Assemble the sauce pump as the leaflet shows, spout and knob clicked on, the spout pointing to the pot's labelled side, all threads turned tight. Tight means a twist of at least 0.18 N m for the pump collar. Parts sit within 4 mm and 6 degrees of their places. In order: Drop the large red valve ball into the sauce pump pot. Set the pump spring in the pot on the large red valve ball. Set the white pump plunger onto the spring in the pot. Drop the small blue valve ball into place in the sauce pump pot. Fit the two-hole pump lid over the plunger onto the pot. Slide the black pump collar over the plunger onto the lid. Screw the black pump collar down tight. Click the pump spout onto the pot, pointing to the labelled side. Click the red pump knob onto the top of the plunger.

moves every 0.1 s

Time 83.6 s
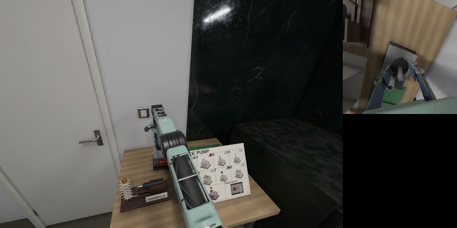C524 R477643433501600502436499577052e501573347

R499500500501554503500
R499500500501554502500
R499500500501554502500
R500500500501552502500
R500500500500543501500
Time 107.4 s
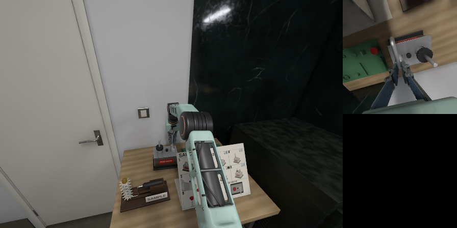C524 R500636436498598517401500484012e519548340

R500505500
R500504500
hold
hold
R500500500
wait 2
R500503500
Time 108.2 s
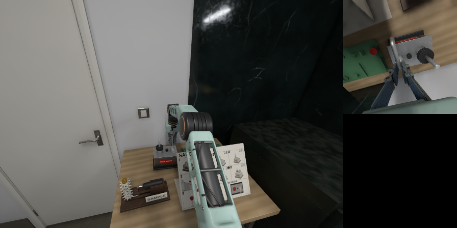C524 R500637436498598518401500484012e519548340

R500506500
R500509500
R500510499
R500513499
R500517499
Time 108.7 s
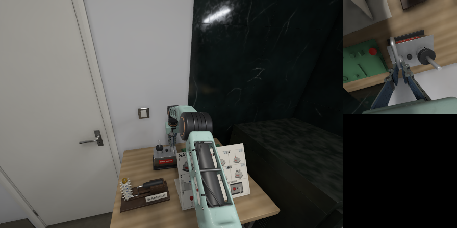C524 R500639437497598519401500484012e519549341

R500521500
R500522500
R500523500
hold
hold
R500516500
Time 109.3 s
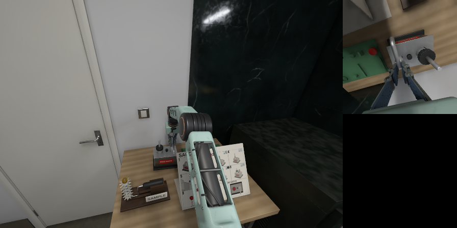C524 R500639438497598519401500484012e519549342

R500509500499500500500
R500505499
R500502499500500500500
R500501499
R500500500
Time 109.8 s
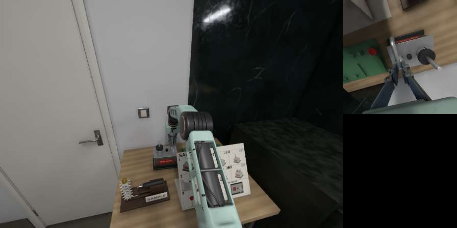C524 R500639436497598519401500484012e519548340

R500499500
R500498499
hold
hold
hold
R500498499500500500513
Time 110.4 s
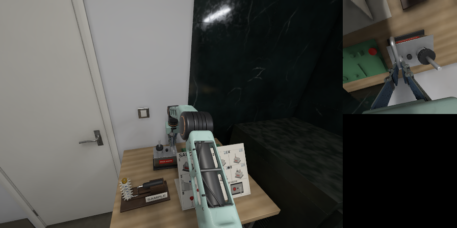C524 R500639436497598519401500484012e519548340

hold
hold
hold
R500498501
R500492501
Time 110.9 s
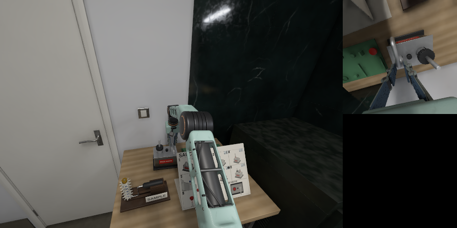C524 R500638436497598519401500484025e519547340

R501485502
R504478505501501500500
R513480513501504500531
R525488523501508500500
R533506522502512500500
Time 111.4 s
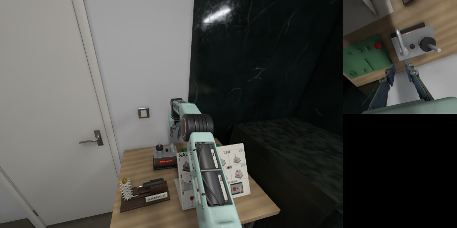C524 R507630443499598521400500493039e520551342

R534524511503514500500
R531534498504513500500
R529537489503510500500
R528538483502507500500
R525538480501505500500
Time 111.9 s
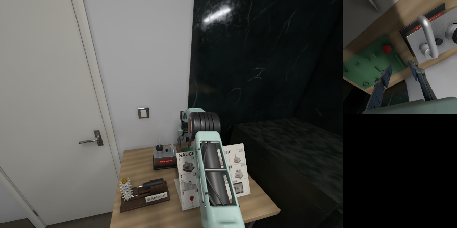C524 R524649440503597525401500512056e526549341

R522536479501503500500
R520532481500502500500
R516524485500502500500
R511517490
R505508495
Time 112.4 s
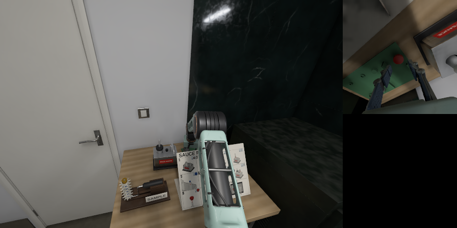C524 R533663432504597526401500516056e530548340

R502503498
hold
hold
hold
R500504500
R500510500
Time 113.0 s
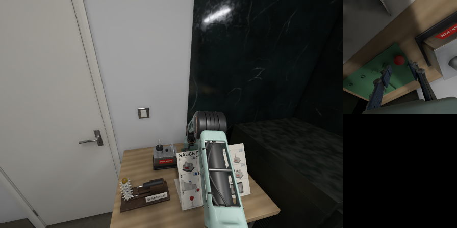C524 R533664432504597525401500516056e530548341

R500517501500501500500
R500521501
R499519500
R499512500
R500505500
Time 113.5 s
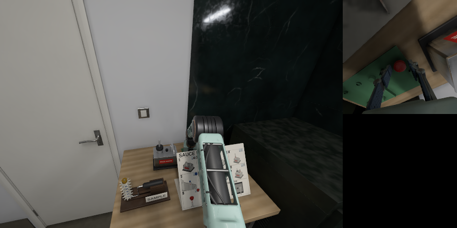C524 R533673432504597525401500517056e530553344

R500501500
R500500500
hold
R500500500500500500460
R500500500500500500460
R500500500500500500460
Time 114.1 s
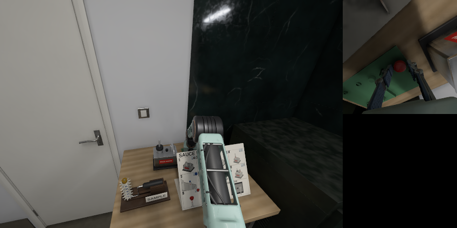C524 R533673432504597525401500517044e530554344

R500500500500500500460
R500500500500500500490
R500500500500500500490
R500499500500500500490
R500493500
